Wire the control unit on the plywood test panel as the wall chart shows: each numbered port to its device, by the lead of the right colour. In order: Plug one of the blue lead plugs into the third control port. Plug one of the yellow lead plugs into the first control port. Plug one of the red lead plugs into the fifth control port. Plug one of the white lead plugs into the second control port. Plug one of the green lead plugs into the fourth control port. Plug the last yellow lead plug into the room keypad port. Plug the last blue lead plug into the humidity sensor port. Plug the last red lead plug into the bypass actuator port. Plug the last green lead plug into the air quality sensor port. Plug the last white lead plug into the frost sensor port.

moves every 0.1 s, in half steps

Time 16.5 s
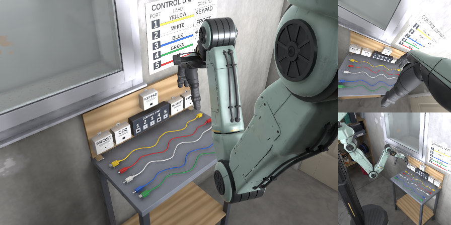C536 R511617431500600500472500596115t519487648i527625649m505626650r484626645e536629354

hold
Rm500498500
Ri497500500m500477498r500488501
Ri495500500m501448482r500451492
Ri493500499m502436455r502430465
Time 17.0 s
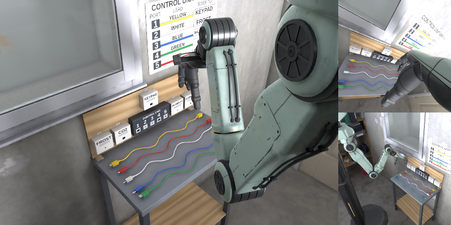C536 R511617431500600500472500596105t519487648i524625649m505598646r484606646e536629354

Rm502455450r503441438
Rm502481465r503473446
Rm501496487r501495471
Rm500498492r500500491
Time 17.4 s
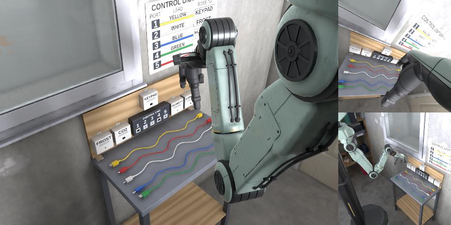C536 R511617431500600500472500596081t520487647i520621650m508553595r486548582e536629354

Ri500501500m500500494
R487498492t500503501i500497500m500500496r500500499
R466496480503498501500t500507501i500493500
R443494469505494502500t500510501i500491500
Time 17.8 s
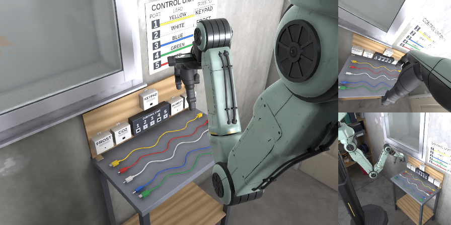C536 R506616428499600501471498596072t520492649i520615650m508553590r487548580e535629353

R422490459508490506500t500511500i500491500
R411488451511486507500t500510500i500490500
R404490444513484508500t500510500i500490500
R402490445516482509500t500510500i500489500
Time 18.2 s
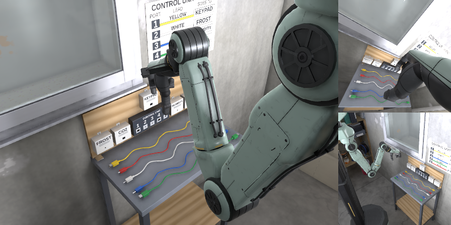C536 R485614417494599511461488591053t520505649i520602650m508553590r487548580e530631345

R402490445517480511500t500511500i500489500
R402488445517480511500t500511500i500489500
R402490445517480511500t500510500i500489500
R402490445517480511500t500510500i500490500
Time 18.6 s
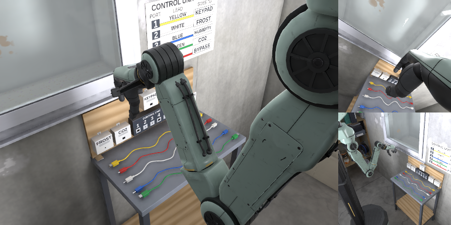C536 R466611407486597521451475583035t520517649i520590650m508553590r487548580e528633336

R405490446515482512500t500510500i501489500
R413490452512484511500t500510500i501490500
R424492459511486507500t500510500i500495500
R435494465508490506500t500506500
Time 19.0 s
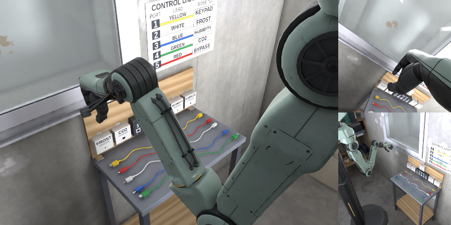C536 R444609396477593529442463573016t520531649i521578650m508553590r487548580e525633331

R445496470505494507500t500508498i501489497m500500498r500500499
R457496479504496505500t500501500i500498500m500499500r500501500
R469496485503496501500t500502500m500500501
R482498490t500505499i500497499m500500499r500500499
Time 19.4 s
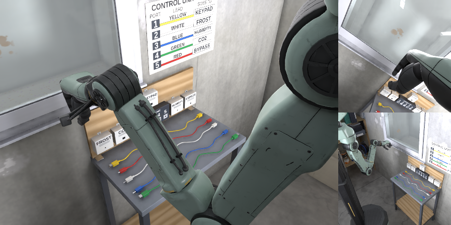C536 R435608392475592531441460570010t520534648i521575650m508552590r486549580e522633330

Rt502518495i503483495m500500496r500500496
Rt500499500i500501500m500500501r500500501
Rt500502500i500500501m500500501r500500501
Rt499491503i498512503m500500502r500500503
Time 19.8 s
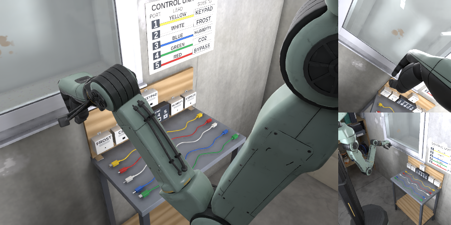C536 R434608391474592531441460570002t520540647i522570649m508552589r487549579e521632330

Rr500500501
hold
hold
R500498500
B500500498
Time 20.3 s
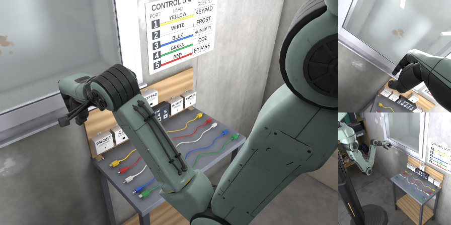C536 R434608391474592531441460570009t520536649i521576650m508552589r486549580e521632330

B500500493
B500500487
B500500480
R501500502 B500500473
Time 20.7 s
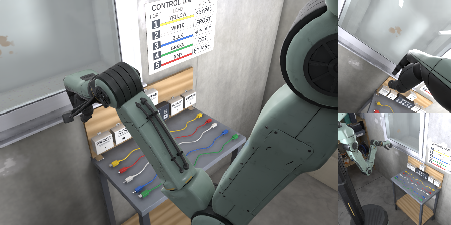C536 R438608396475592532444460572009t520536649i521576650m508552589r486549580e522632331

B500500467
R503500501 B500500462
B500500457
B500500452
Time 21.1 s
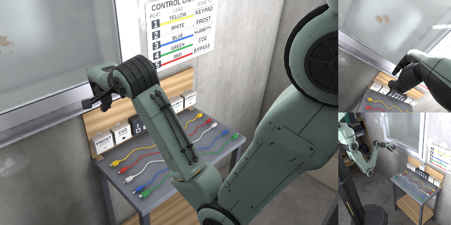C536 R448608406479592534451460577009t520536649i521576650m508552589r486549580e526632335

B500500448
B500500444
B500500440
R501500502 B500500437
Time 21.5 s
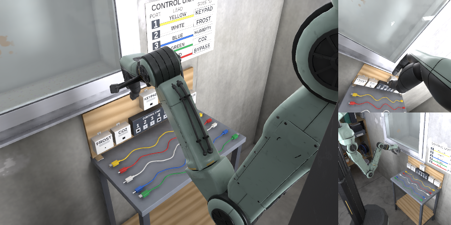C536 R470608424486592538466460585009t520536649i521576650m508552589r486549580e533632338

B500500435
B500500434
B500500433
B500500433
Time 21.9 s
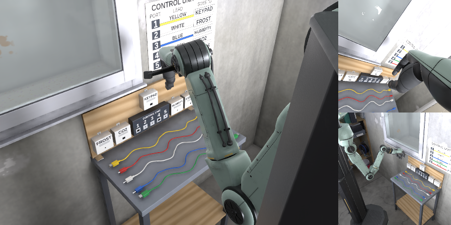C536 R498608438494592540485460590009t520536649i521576650m508552589r486549580e541632341

B500500433
B500500434
B500500436
B500500439
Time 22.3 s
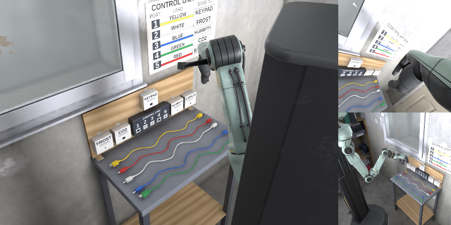C536 R527608446502592540503460592009t520536649i521576650m508552589r486549580e550632342

B500500441
R499500498 B500500444
B500500448
B500500454
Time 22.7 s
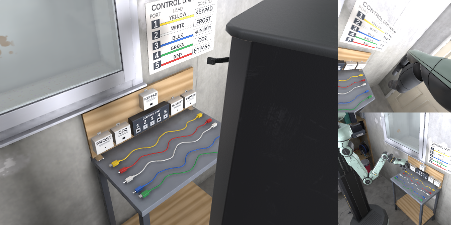C536 R550608448508592539518460590009t520536649i521576650m508552589r486549580e557632341

B500500459
B500500464
B500500469
R498500501 B500500475
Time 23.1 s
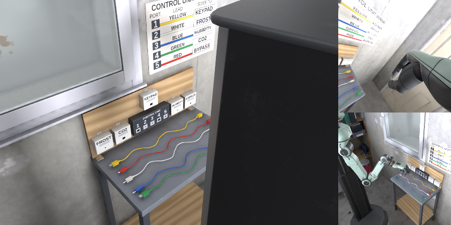C536 R570608446513592538529460587009t520536649i521576650m508552589r486549580e562632340

B500500482
R498500501 B500500489
B500500495
B504500499
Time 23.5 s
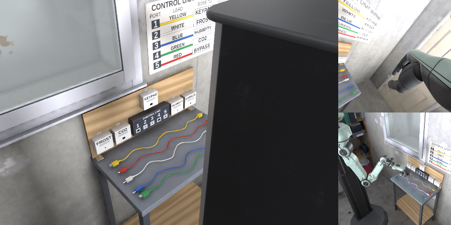C536 R576608446515592537533460585009t520536649i521576650m508552589r486549580e564632340

B513500500
R503500501 B523500500
B533500500
B542500501
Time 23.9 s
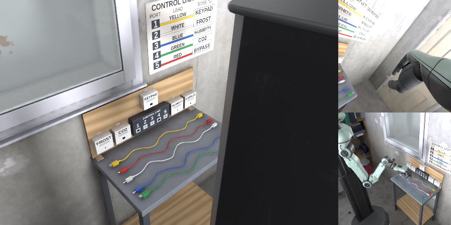C536 R582608452515591538533459585009t520536649i521576650m508552589r486549580e571632347

B549500501
B553500500
B556500500
B556500500
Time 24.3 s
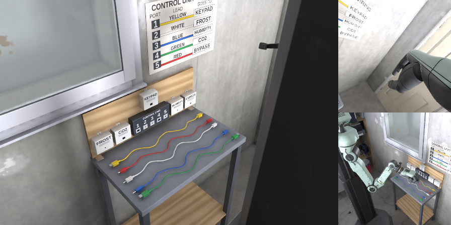C536 R599608469515592538533460585009t520536649i521576650m508552589r486549580e587632363

B555500500
B553500499
B548500499
B540500500
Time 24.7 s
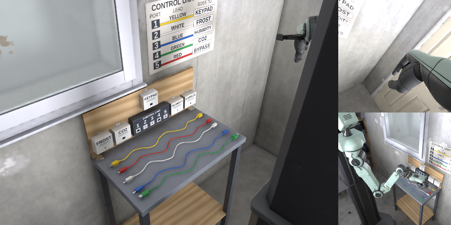C536 R616608485515592537533460585009t520536649i521576650m508552589r486549580e604632380

B532500500
R494498496502500499500 B522500500
B511500500
B503500502
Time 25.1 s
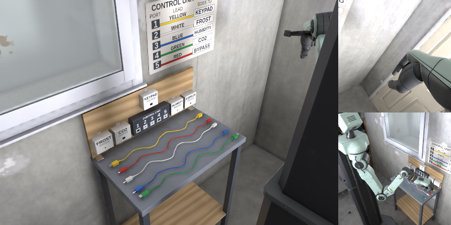C536 R623608493515592538533460585009t520536649i521576650m508552589r486549580e611633387

B500500506
R499498498 B500500512
B500500519
B500500525
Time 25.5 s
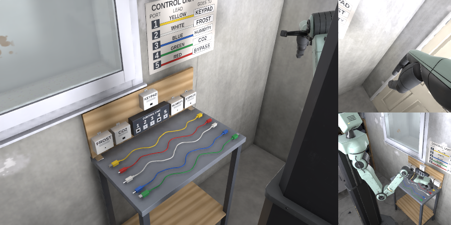C536 R619608493514591538531459586009t520536649i521576650m508552589r486549580e610633387

R498500501 B500500531
B500500536
B499500541
B499500546
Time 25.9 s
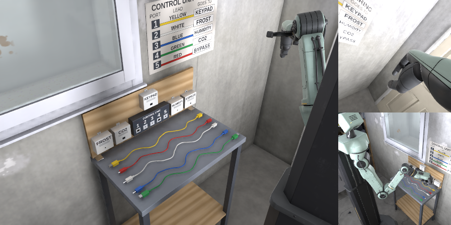C536 R601608494509591540520459589009t520536649i521576650m508552589r486549580e605633388

B500500551
B501500555
R498500501 B500500558
B500500561
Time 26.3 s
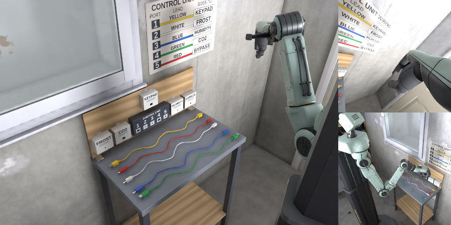C536 R580608494503591541507459591009t520536649i521576650m508552589r486549580e598633389

B500500564
B500500565
B500500567
B500500567
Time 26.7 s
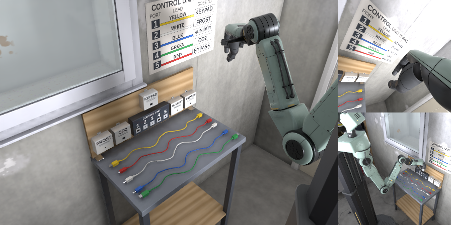C536 R547608486494591540487459590009t520536649i521576650m508552589r486549580e589633388

B500500567
B500500567
B500500566
B500500564
